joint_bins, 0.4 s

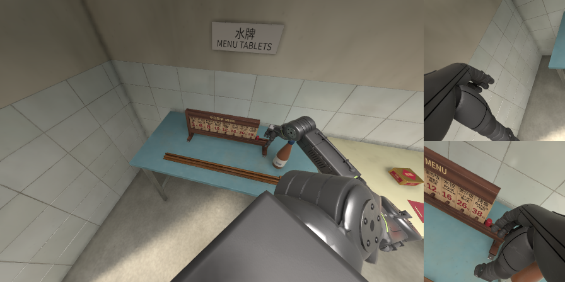R joints -43 40 53 121 46 -69 49, 313 -542 229, 22 20 -95, 59 -81 -3, 53, tips 12 7 105, 17 72 105, 3 72 105, -11 73 103, -23 74 92. L joints -4 129 36 114 113 -69 45, 433 249 592, 0 0 -100, -100 0 0, 81, tips 13 10 103, 18 -89 104, 3 -90 105, -11 -90 102, -24 -88 86. Torso joints 731. Base. Head -39 47. Camera 113 -50 718, 53 -43 -73, -62 -78 0

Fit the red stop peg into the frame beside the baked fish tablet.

126 129 128 128 129 130 130 167 128 128 128 128 128 128 128 128 128 128 128 128 128 128 128 128 128 128 128 128 128 128 255 128 128 128 128 128 128 128 128 128 128 128 128 128 128 128 128 128 128 128 128 128
